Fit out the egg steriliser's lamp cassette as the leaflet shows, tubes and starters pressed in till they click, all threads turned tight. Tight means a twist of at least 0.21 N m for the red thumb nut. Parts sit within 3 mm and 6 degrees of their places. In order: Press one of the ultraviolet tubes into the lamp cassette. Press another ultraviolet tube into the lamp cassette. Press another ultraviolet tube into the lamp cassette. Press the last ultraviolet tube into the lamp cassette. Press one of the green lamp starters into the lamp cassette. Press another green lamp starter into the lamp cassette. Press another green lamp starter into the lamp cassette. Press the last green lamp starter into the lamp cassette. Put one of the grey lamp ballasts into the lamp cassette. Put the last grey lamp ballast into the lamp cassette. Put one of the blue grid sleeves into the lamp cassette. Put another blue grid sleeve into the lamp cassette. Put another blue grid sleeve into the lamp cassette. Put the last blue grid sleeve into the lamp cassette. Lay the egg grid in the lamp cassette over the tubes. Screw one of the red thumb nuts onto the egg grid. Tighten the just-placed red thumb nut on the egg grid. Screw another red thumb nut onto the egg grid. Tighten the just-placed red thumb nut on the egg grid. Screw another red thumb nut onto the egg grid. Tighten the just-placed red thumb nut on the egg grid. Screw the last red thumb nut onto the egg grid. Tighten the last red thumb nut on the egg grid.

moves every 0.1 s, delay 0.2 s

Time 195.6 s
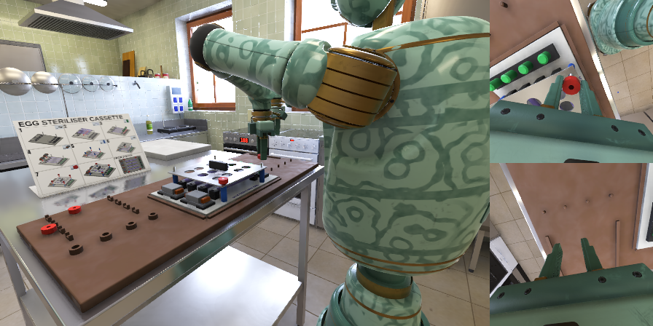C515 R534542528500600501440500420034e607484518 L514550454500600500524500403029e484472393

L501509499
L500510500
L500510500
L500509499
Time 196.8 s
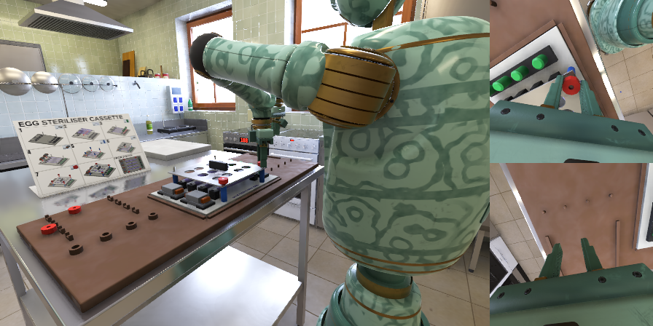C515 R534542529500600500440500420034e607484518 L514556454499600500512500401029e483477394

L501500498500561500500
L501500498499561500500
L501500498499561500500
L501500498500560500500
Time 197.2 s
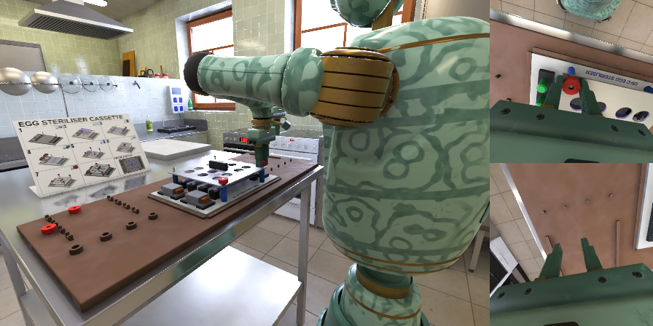C515 R534542529500600500440500420034e607484518 L514556454500600500434500425029e479487393

L501500498500561500500e498524499
L501500498499561500500
L500500499500561500500
L500500499500560500500
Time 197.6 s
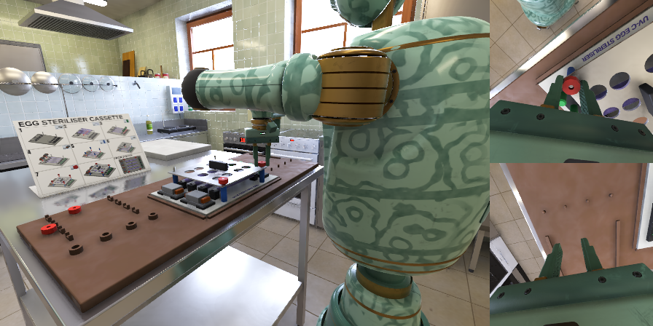C515 R534542529500600500440500420034e607484518 L514556454500600500400500501029e478495392

L500500499500560501500e502523500
L500500499500561501500
L500500499500561500500
L500500499500561500500
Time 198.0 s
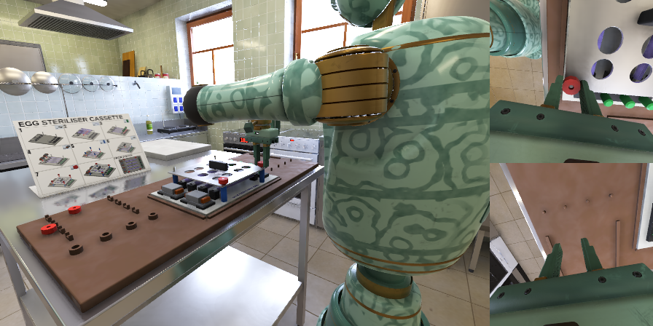C515 R534542529500600500439500420034e607484518 L513556454500600500436500576029e478504391

L500500499500561500500e506522500
L500500499500560500500
L501500500500560500500
L501500500500560500500e508521501
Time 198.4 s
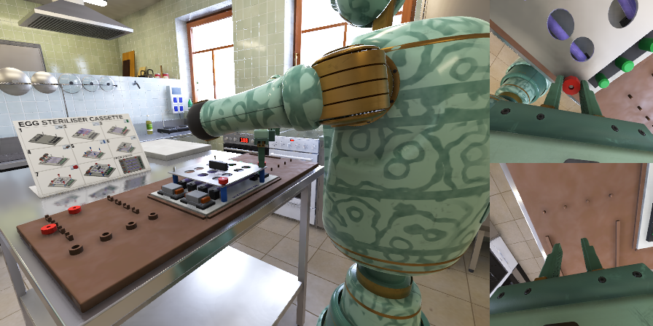C515 R534542529500600500440500420034e607484518 L513557454499600500517500599029e480512391

L501500500500560500500
L501500500500561500500
L501500500500560500500e504508500
L501500500500560500500e501502500
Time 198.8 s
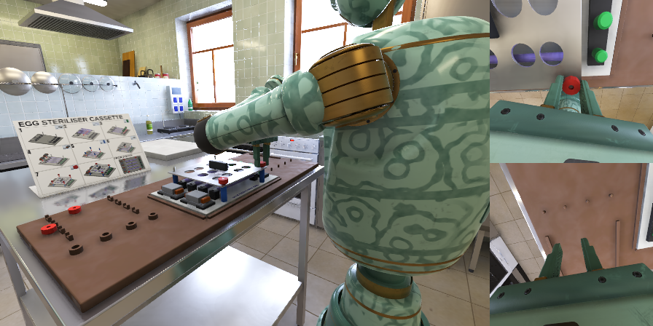C515 R534542529500600500440500420034e607484518 L513557454499600500586501552029e483520392

L501500500500560500500e501501500
L501500499500560500500e501502500
L501500499500560500500
L501500499500557500500
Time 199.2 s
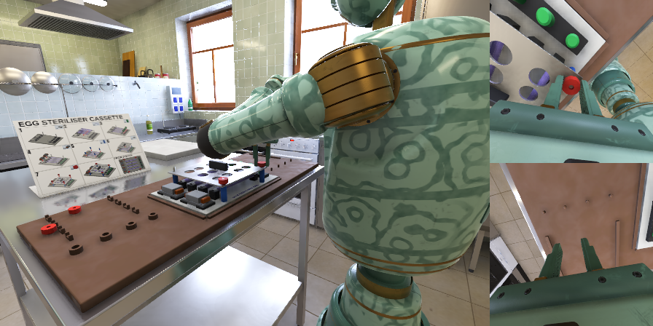C515 R534542528500600500440500420034e607484518 L514557454499600500591501459029e484523392

L501500500500536500500
L501500500500514500500
hold
hold
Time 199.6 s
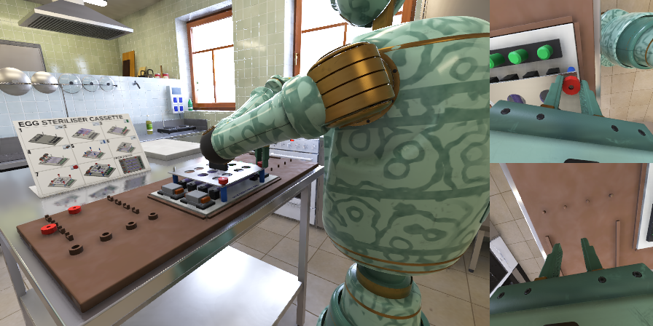C515 R534542529500600500440500420034e607484518 L514557454499600500550500413029e486526392

L501500500500476500510
L500500500500452500508
L500499499500441500500
L499499499500441500500e491482499
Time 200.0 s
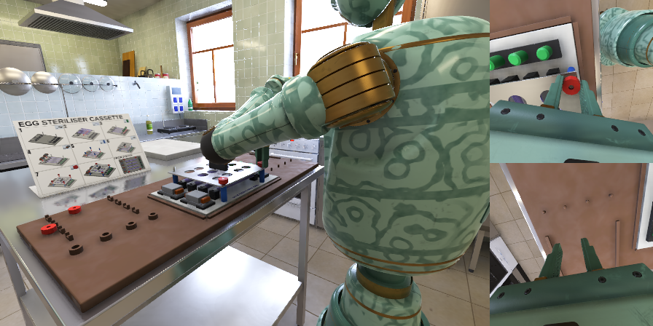C515 R534542528500600501440500420034e607484518 L514557454499600500566500425039e484523392

L500499499500440500500
L500499499500440500500
L500499499500441500500
L500499499500441500500e494482499
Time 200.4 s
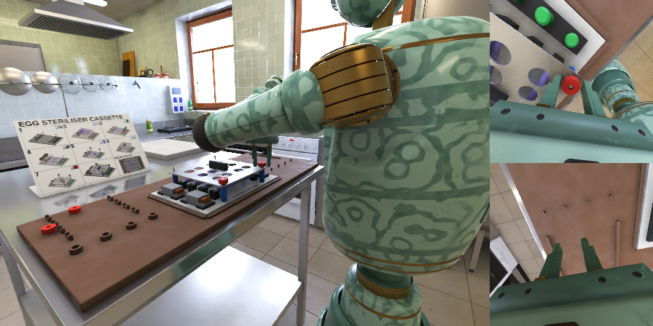C515 R534542528500600500440500420034e607484518 L514557454499600500599501489037e481517392

L500499499500440500500
L501499499500440500500
L501499500500440500500
L500499500500441500500
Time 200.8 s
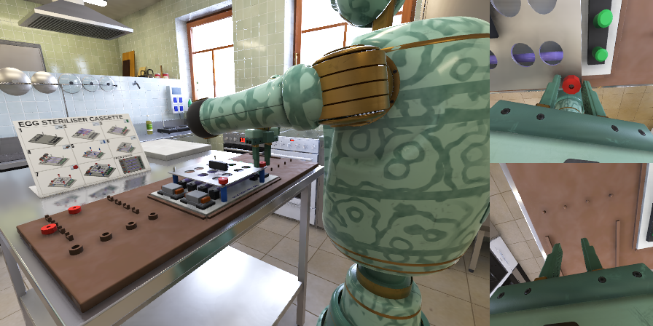C515 R534542528500600500440500420034e607484518 L514557454499600500573501568037e479509392

L500499500500441500500
L500499499500441500500e500482501
L500499499500441500500
L500499499500441500500
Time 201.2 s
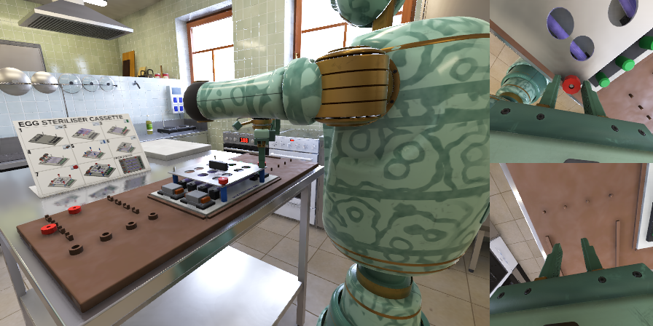C515 R534542529500600500440500420034e607484518 L514557454500600500496500600037e478499392

L501499500500440500500
L501499500500440500500
L500499500500441500500
L500499499500441500500
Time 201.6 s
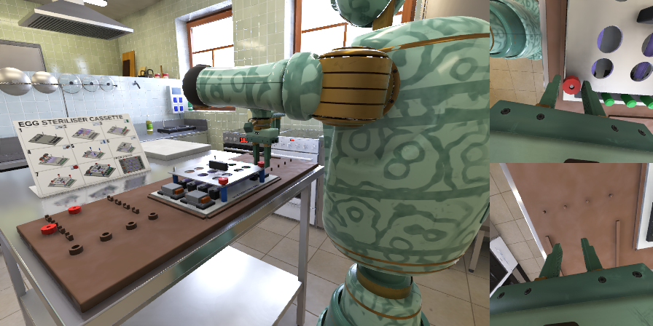C515 R534542528500600500440500420034e607484518 L514556454500600500422500562037e478491392

L500499499500441500500
L501499499500445500500
L501499500500464500500
L500499500500486500500
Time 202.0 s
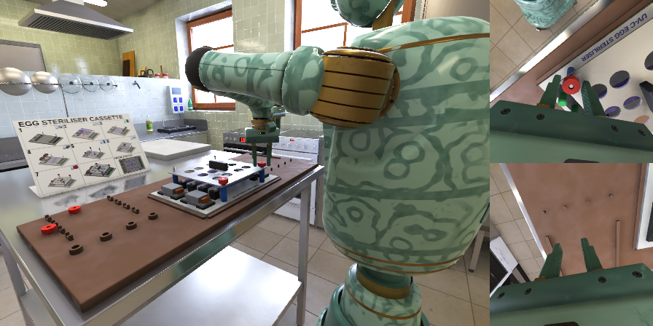C515 R534542528500600500440500420034e607484518 L514556454500600500402500482037e481482393

hold
L500500499
L501500499500505500483
L501500499500525500500
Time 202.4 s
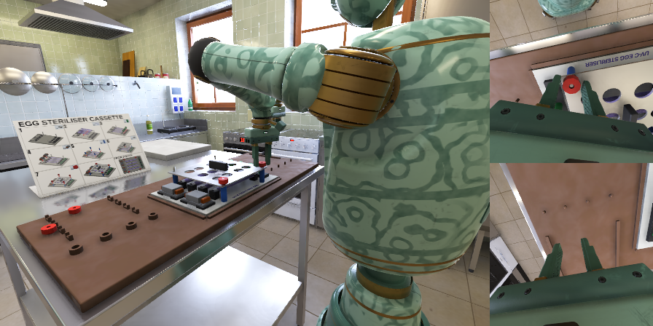C515 R534542529500600500440500420034e607484518 L514556454500600500412500452037e482479394

L500500499500547500500
L500500499500560500500
L501500499500562500500
L501500500500562500500
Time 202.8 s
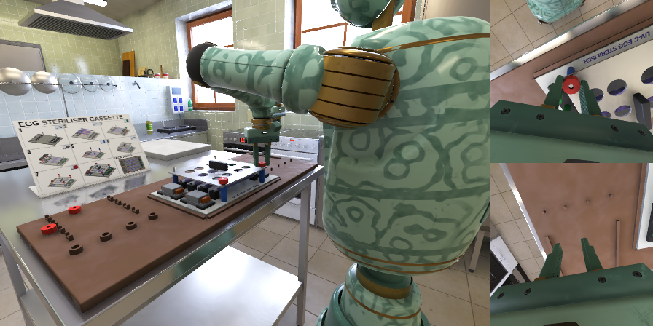C515 R534542529500600500440500420034e607484518 L514556454499600500401499484029e481482393

L501500500500562500500
L501500499500562500500
L501500499500563500500
L501500499500563500500e499525499
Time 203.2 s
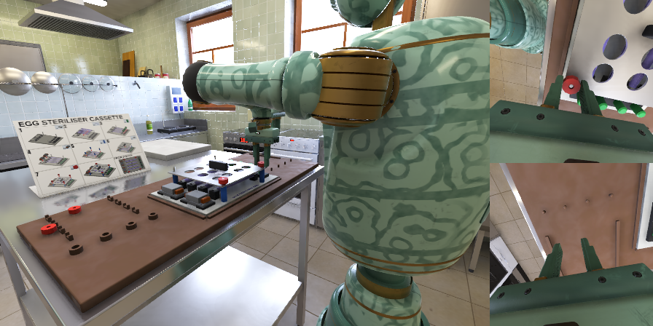C515 R534542529500600500440500420034e607484518 L514556454499600500425499566029e478491392

L501500499500562500500
L501500499500562500500
L501500499499562500500
L501500499499563500500e504523500
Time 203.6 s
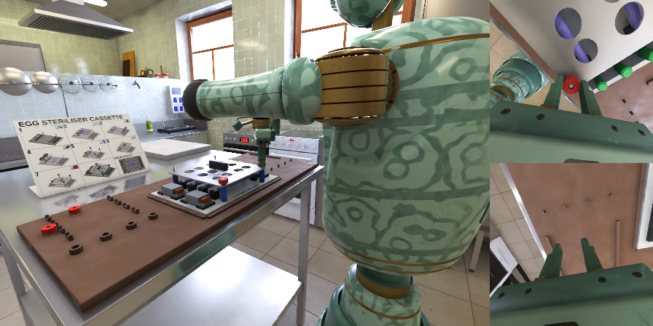C515 R534542529500600500440500420034e607484518 L513556454499600500516500599029e478503391

L501500499499563500500
L501500499500562500500
L501500498500562500500
L501500498500562500500e507522500
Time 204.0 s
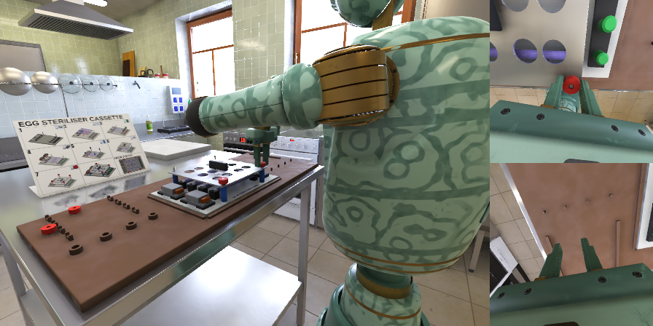C515 R534542529500600500439500420034e607484518 L513556454499600500581500558029e479510391

L501500498500563500500
L501500498500563500500
L500500498500563500500e510521502
L500500498500563501500
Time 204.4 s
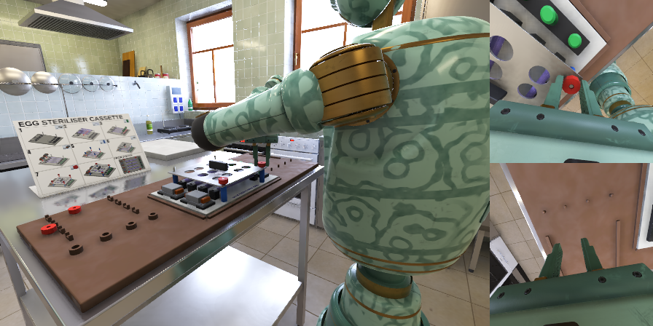C515 R534542529500600500439500420034e607484518 L514557454499600500596501474029e482518392

L500500499500558501500
L500500499500537500500
L500499499500514500500
hold
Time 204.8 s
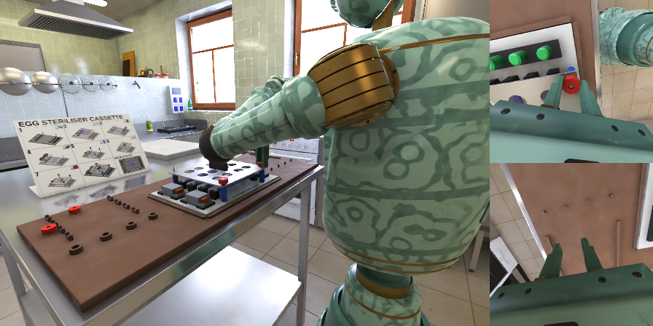C515 R534542529500600500440500420034e607484518 L514557454499600500541500409029e485526392

hold
L500499499500500500500
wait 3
L500499499500476500510
L500499499500452500508
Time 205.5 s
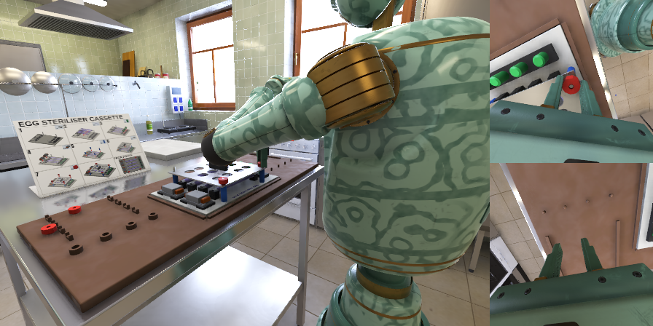C515 R534542529500600500440500420034e607484518 L514557454499600500529500404029e486527392

L500499499500441500500e490481499
L500500499500440500500
L501500500500441500500
L500499500500440500500
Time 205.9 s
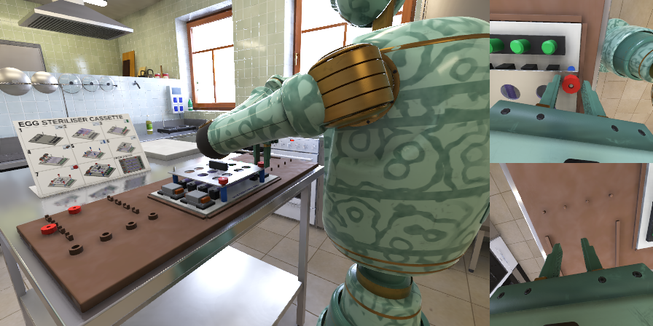C515 R534542528500600500440500420034e607484518 L514557454499600500580501441037e482520392

L500499500500440500500e493482499
L500499499501441500500
L501499499501441500500
L500499499500441500500
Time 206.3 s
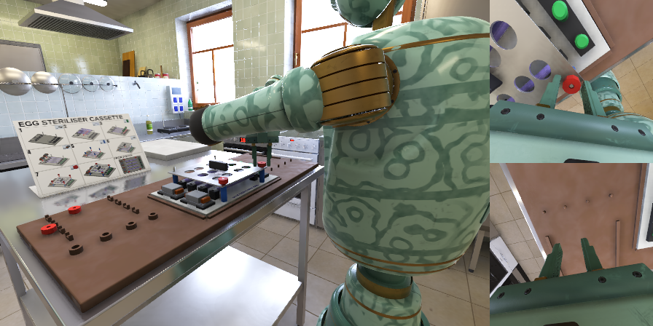C515 R534542529500600500440500420034e607484518 L513557454499600500599501512037e480513392

L500499499500440499500
L500499500500440500500
L500499500500441500500e499483501
L501500500500441500500
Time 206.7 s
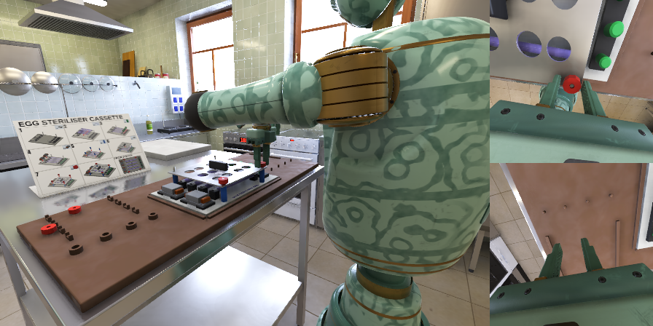C515 R534542529500600500440500420034e607484518 L514556454499600500547500588037e478502392

L501500499500440500500
L500499499500440500500
L500499499500441500500
L500499500500441500500
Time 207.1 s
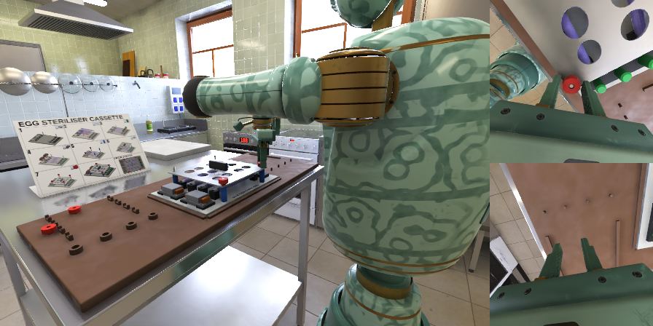C515 R534542529500600500440500420034e607484518 L514556454499600500474500597037e478497392

L501499500501440500500
L501499500501440500500
L501499499500441500500
L500499499500444499500
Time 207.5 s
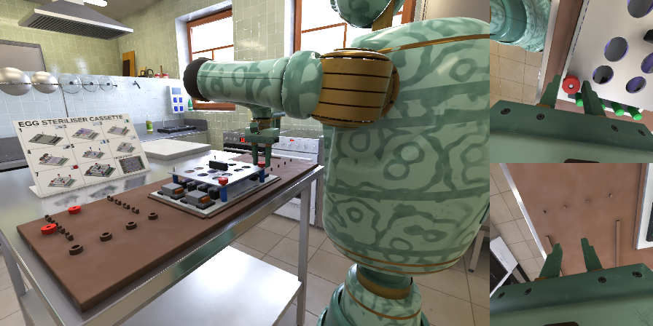C515 R534542529500600500440500420034e607484518 L514556454499600500410499544037e479488393

L500500500500464499500
L500500500500486500500
hold
hold
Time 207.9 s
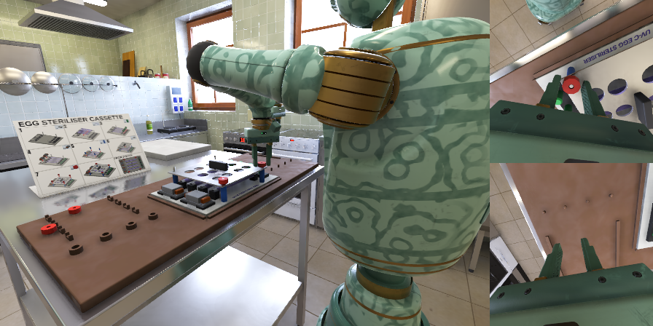C515 R534542528500600500440500420034e607484518 L514556454500600500404500471037e481480394

L500499499500525500483
L500499499500548500500
L500500499500559500500
L500500499500560500500
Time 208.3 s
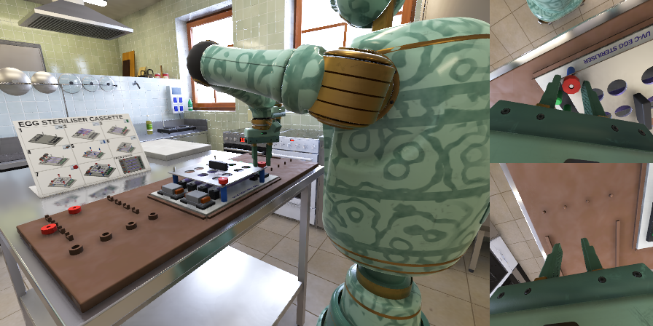C515 R535542529500600500440500420034e607484518 L514556454499600500402499482028e481481393

L501500499500560500500
L501500499500560500500
L501500499500560500500
L501500499500560500500
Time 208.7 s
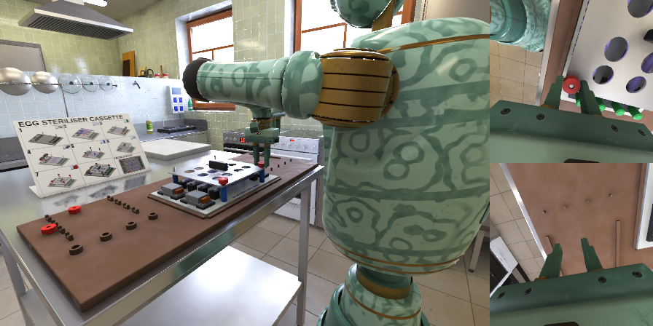C515 R534542529500600500440500420034e607484518 L514556454499600500422499562028e478490392

L501500499500560500500
L501500499500559500500e501523500
L501500499500559500500
L501500499499560500500
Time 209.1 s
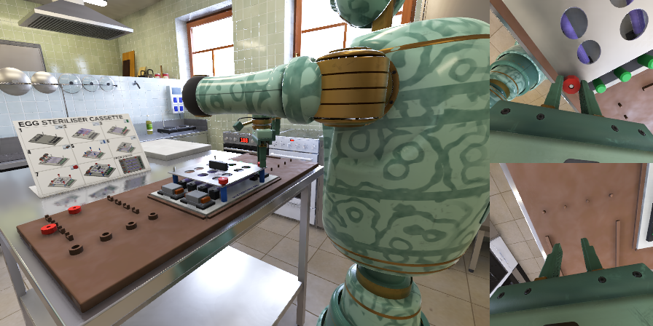C515 R534542529500600500440500420034e607484518 L514556454499600500496500600028e478499392

L501500499499560500500
L501500499500560500500e504522500
L501500499500559500500
L501500499500559500500
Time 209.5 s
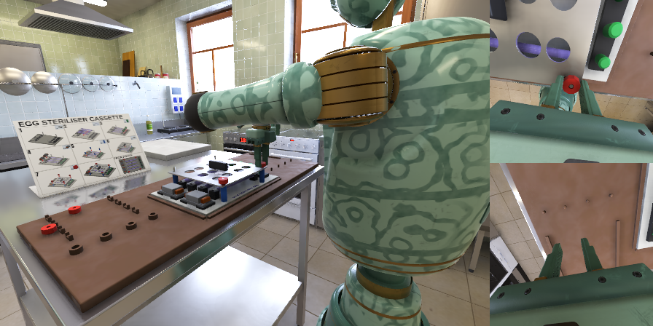C515 R534542529500600500440500420034e607484518 L514557454499600500573500568028e478507392

L500500499500560500500e507521500
L500500499500560500500
L500499499500560500500
L500499499500559500500e509520501
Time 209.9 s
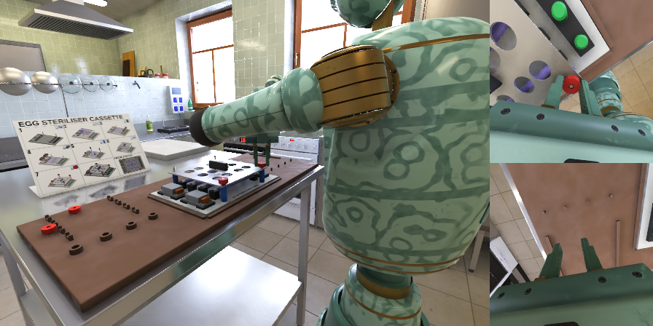C515 R534542529500600500440500420034e607484518 L514557454499600500599501490028e481516392

L500499499500559500500
L500499499500556500500
L500499499500536500500
L500499499500514500500
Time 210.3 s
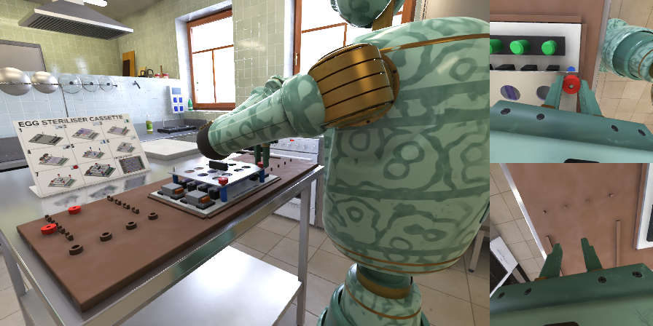C515 R534542529500600500440500420034e607484518 L514557454500600500549500413028e485525392

hold
hold
L500499499500476500510e496495499
L500499499500451501509
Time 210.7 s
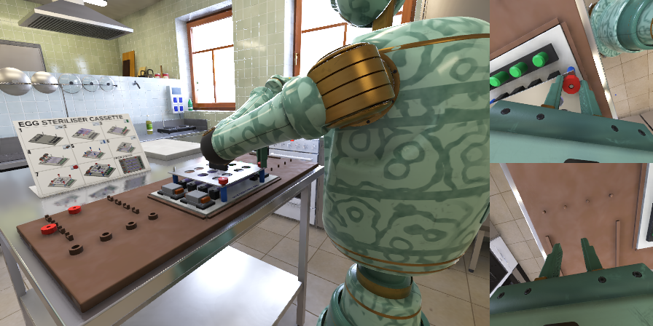C515 R534542529500600500440500420034e607484518 L514557454500600500528500404028e486526392

L500500499500439500500
L500500500501438500500e490481498
L501499499501439500500
L501499499500439500500
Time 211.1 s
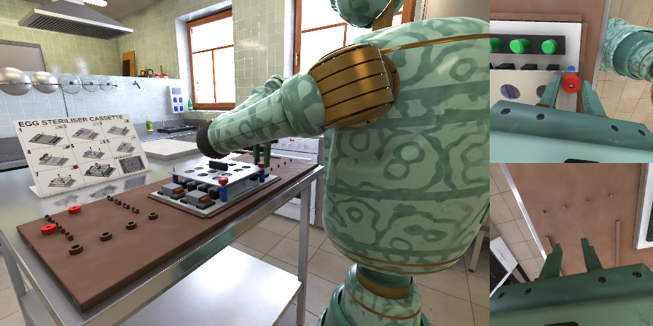C515 R534542528500600500440500420034e607484518 L513557454499600500574500433037e483521392

L500499499500439500500e494481500
L500499500500439500500
L501500500500439500500
L501500500500439500500
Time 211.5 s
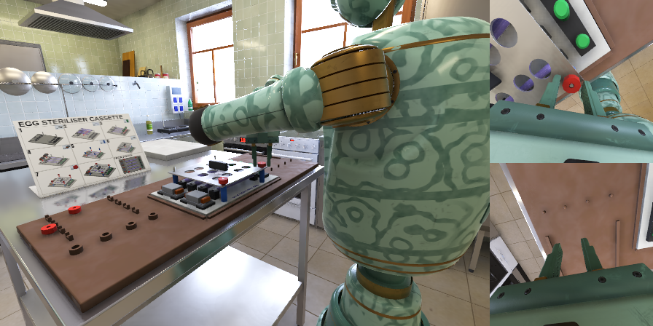C515 R534542528500600500440500420034e607484518 L513557454499600500599501514037e480513392

L500499499500439500500
L500499499501438500500
L500499499501439500500e498482500
L500499500500439500500
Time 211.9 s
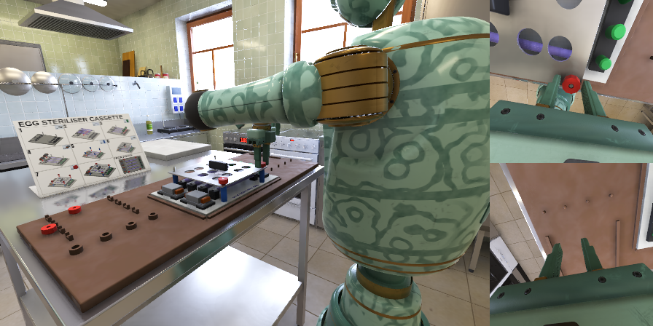C515 R534542529500600500440500420034e607484518 L514557454499600500552501585037e478504392

L500499500500439499500
L501499500500438499500
L501500499500439500500
L501499499500439500500
